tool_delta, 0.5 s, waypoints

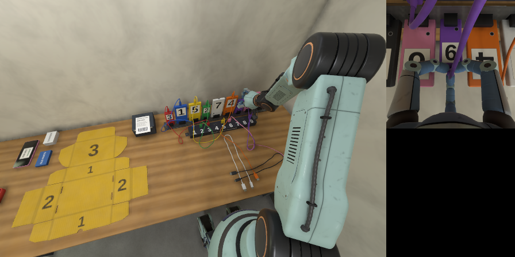R 291 609 638, -18 67 72, -92 -37 12, 10, tips 0 -12 130, 11 5 130, -13 7 131. Base. Camera 1509, 0 82 58, 100 0 0

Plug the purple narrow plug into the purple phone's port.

R492504493508501497490t500505497i492496495m511495494 B500500500
